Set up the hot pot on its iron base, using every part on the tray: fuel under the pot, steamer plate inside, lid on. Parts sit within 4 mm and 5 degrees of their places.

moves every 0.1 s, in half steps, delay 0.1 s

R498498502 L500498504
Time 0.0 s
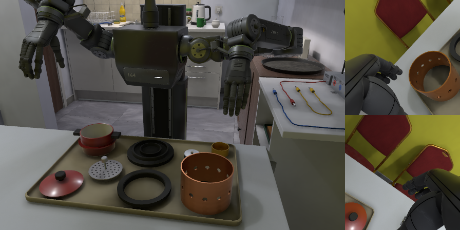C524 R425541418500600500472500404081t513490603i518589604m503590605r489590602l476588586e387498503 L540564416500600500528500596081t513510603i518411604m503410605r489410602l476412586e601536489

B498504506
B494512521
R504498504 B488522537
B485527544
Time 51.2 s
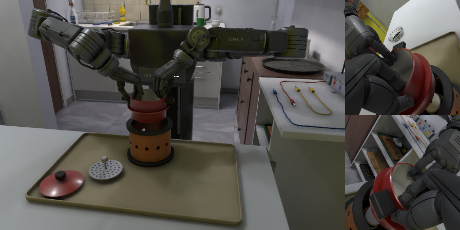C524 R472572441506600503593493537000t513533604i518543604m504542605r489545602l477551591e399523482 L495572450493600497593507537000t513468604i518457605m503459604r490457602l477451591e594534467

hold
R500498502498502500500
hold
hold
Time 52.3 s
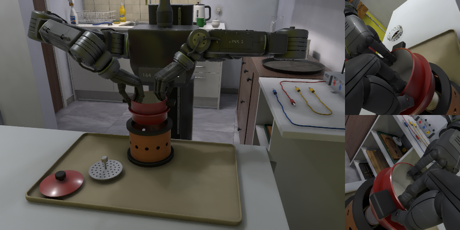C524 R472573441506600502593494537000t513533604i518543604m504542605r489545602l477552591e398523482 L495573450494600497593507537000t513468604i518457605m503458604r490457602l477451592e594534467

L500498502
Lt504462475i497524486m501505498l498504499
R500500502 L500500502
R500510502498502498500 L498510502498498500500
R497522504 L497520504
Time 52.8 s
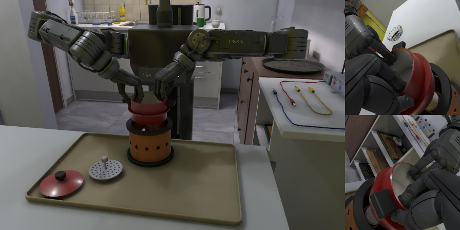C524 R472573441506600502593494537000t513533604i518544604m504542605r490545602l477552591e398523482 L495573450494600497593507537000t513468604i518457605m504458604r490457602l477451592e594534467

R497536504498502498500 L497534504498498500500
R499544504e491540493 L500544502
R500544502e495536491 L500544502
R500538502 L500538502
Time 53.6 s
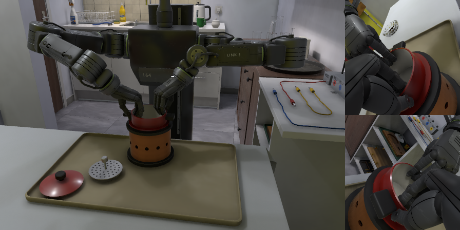C524 R471585441507600501593493537000t513533604i518544605m504542605r491544602l477552591e396531481 L494585450494600496593507537000t513468604i518458605m504458604r490457602l477451592e594540465

hold
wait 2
R500500502t502521490i499491496m500494497r500496498l500499500 L500500502500500500500t501478490i499513494m500502499r501504498l499502500
Rt500501500i500499500m500499500r500499500l499500500 Lt500501500i500501500m500501500r500501500l500499500
Rt500499500i500501500m500501500r500501500l500501500 Li501499500m500499500r500499500
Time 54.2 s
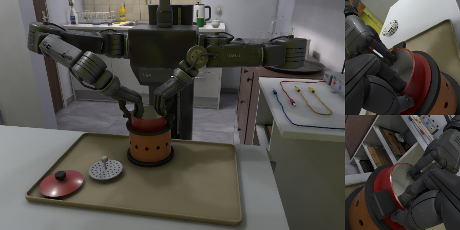C524 R471585441507600501593493537000t514533604i518544605m504542605r491545602l478552591e396532481 L494585450494600496593507536000t512468604i515457605m503458604r490457602l477451592e594540465

R500500502t500499500i500502500m500502500r500502500l500502500 L502502502t501501500i503498500m500498500r500498500l500498500
R500502502t500499499i500502499m500502499r500503500l500503500 Lt501501500i501498500m500497500r500497500l500498500
Rt500498500i500503500m500503500r500503500l500503500 Lt500502500i501498500m500497500r500497500l499497500
Rt500492500i500509500m500510500r500508500l499508500 Lt500508500i501489500m500491500r500490500l500495500
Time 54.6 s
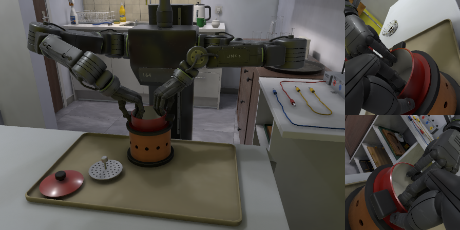C524 R471585441507600501593493536002t514530604i518546605m504544605r491547602l478554591e396532481 L495585450494600496593507537003t513470604i517454606m503456605r490454603l478449592e594541465

Rt499488500i500513500m500514500r500508500l499511500 L500498502t500511500i500486499m500486500r500490499l499489500
R500496502t499491500m499512500r499509500l499508500 L500496502t500508500i500488499l500493500
R500478502r499507500l500503500 L500476502r500493500l500494500
R500454502l500498500 L500456502i500498500
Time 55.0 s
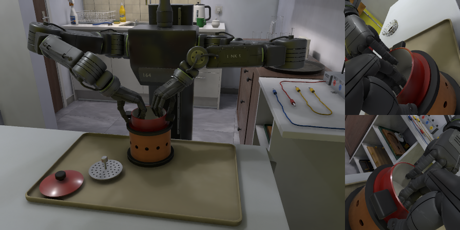C524 R471585441507600501593493536024t513521604i518557605m504557605r491555602l477564592e396532481 L495585450494600496593507537024t513479604i518442605m503444605r490445602l477440592e594540465

R496440499500502500500l500497500 L504442499l500499500
R493440495500504500500i499500501 L511442492
R484458484500512502500e499478508 L530450478500504498500
R474478470500522502500e497486508 L548456465501506496500
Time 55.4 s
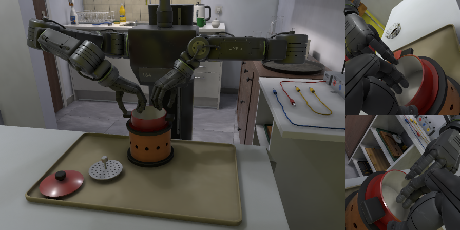C524 R471576440507600501593493535028t512519604i518560605m503559605r490560602l477561591e396528482 L496576449494600496593507537027t513481604i518440605m503441605r490440602l477439592e595536467

R462506454500532502500e491498509 L570458448501510496500e537496536
R452528444500540502500e487512506 L589458434503512494500
R445548437502544502500e488520502 L600462426503514494500
R443564435502546502500e490528499 L603468422503514494500
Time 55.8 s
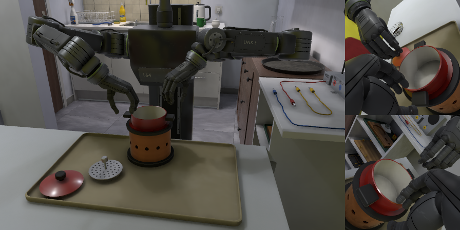C524 R464577432506600500599494516027t512519604i517559606m503559605r490560602l477561591e394528484 L509569440497600498595504531027t513481604i518440605m503441605r490440602l477439592e602536474

R445576437499544504500e495532493 L598480426503514494500
R450584444499540504500e497534493 L589490434503512494500
R464578458500530502500 L566502453501510496500
R477566476498518502500 L541510472
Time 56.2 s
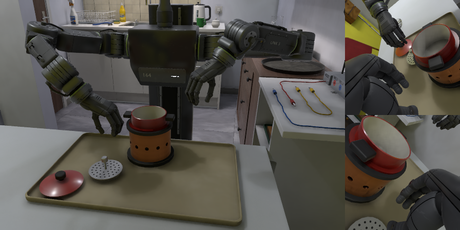C524 R456589422505600500600495493027t512519604i517559606m503559605r490560602l477561591e393532483 L524565428498600500597502524027t513481604i518440605m503441605r490440602l477439592e604538476

R489540490 L518510489
hold
R498504502500502500500
L500498502500500498500
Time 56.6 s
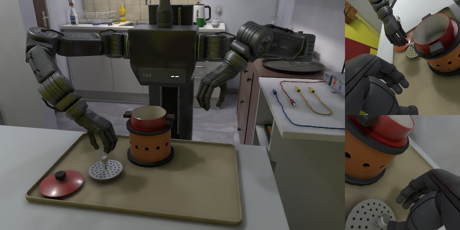C524 R453597418504600499599496485027t512519604i517559606m503559605r490560602l477561591e393537482 L529567424499600500598501522027t513481604i518440605m503441605r490440602l477439592e605539477

R500500502500500500500
hold
R502500502t500498501i500502500m500503500r500502500l500502500
R500518502
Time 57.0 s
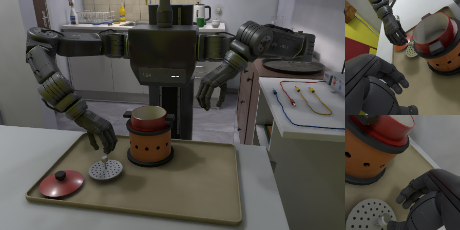C524 R453598418504600499599496484027t512519604i517559606m503559605r490560602l477561591e393537482 L529567424500600500598500522027t513481604i518440605m503441605r490440602l477439592e605539477

R500540502t500498500m500502500l500502500
R500550502
R500546502 L498500502
R500528502
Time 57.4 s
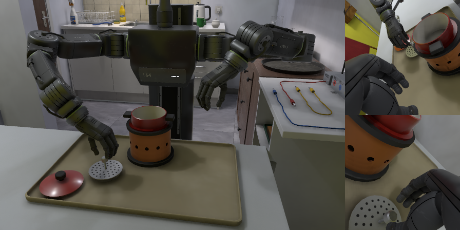C524 R453603418504600499599496485032t512517605i517561606m503562605r490562602l477563592e393540482 L529567424500600500598500522027t513481604i518440605m503441605r490440602l477439592e605539477

hold
hold
hold
Rt500502500i500496500m500498500r500497500l500497500
R500500502t500505500i500494500m500495500r500495500l500494500
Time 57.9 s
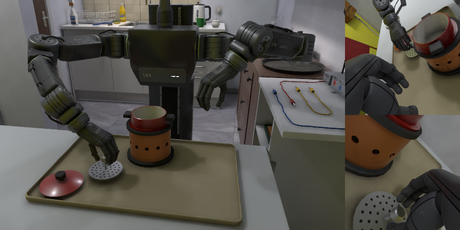C524 R453607418504600499599496485032t512517604i517561606m503562605r490562602l477563591e393542481 L529567424500600500598500522027t513481604i518440605m503441605r490440602l477439592e605539477

Ri500493500m500495500r500495500
Rt500505500i500493500m500495500r500495500l500495500
Rt500504500i500493500m500495500r500495500l500495500
Rt500504500i500493500m500495500r500495500l500495500
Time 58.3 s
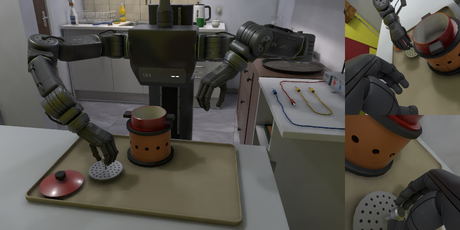C524 R453607418504600499599496485021t512522604i517554606m503557605r490556602l477558592e393542481 L529567424500600500598500522027t513481604i518440605m503441605r490440602l477439592e605539477

Rt500504500i500493499m500495500r500494500l500495500
Rt500499500i500498499m500495500r500494500l500495500
Rm500495500r500494500l500495500
Rm500495500r500494500l500495500
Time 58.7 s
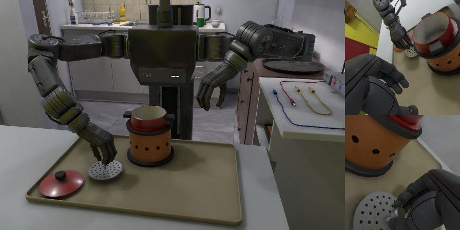C524 R453607418504600499599496485014t512523605i518549606m503551605r490550602l477551592e393542481 L529567424500600500598500522027t513481604i518440605m503441605r490440602l477439592e605539477

Rt500502500m500499500l500495500
Rt501509498i500496499m500499499
Rt502517496i500493498m500498498
Rt502520493i500490496m500495497
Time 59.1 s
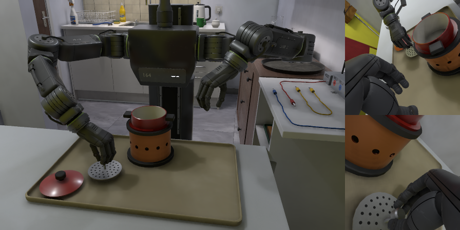C524 R453607418504600499599496485012t513524604i518549605m503549606r490544602l477545592e393542481 L529567424500600500598500522027t513481604i518440605m503441605r490440602l477439592e605539477

R500496502t501518494r500499500
R500482502i499489496m501493497r500498500l500499500e502488500
R500464502e502476502
R500436502e501464504
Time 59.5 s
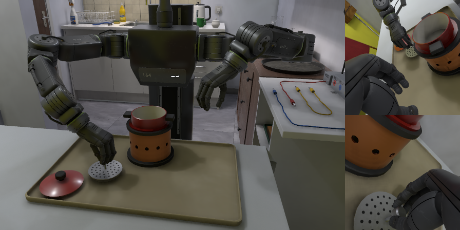C524 R453606418504600499599496485010t512526604i518548605m503549606r490543603l477545592e393540481 L529567424500600500598500522027t513481604i518440605m503441605r490440602l477439592e605539477

R499412504e499458508
R499390504e501452508
R500376502e502446512
R503368505e506444511
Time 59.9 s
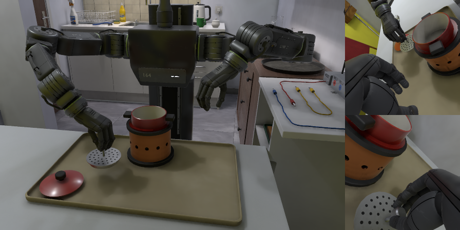C524 R453590418504600499599496485010t512526604i518548605m504549606r490542602l477544592e393532484 L529567424500600500598500522027t513481604i518440605m503441605r490440602l477439592e605539477

R507368507e510442512
R519372519e509456509
R534382531
R557406551
